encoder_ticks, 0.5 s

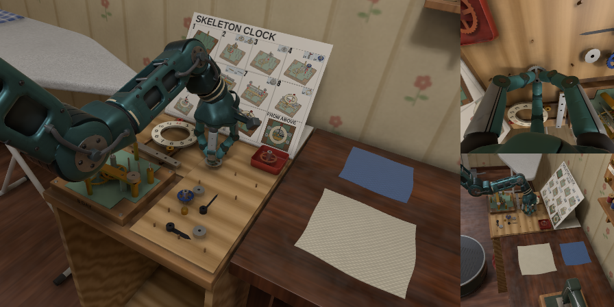R joints -19 30 78 -23 -74 -145, 582 132 801, 0 0 -100, -96 27 0, 8, tips 0 -13 152, 10 6 152, -10 6 152. Torso joints 631. Base. Camera 169 -356 1263, 56 59 -58, 76 -64 9
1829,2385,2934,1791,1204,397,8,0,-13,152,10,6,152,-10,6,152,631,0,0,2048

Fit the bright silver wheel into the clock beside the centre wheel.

1829,2383,2931,1791,1209,399,0,0,-10,150,6,3,150,-6,3,149,646,0,0,2048
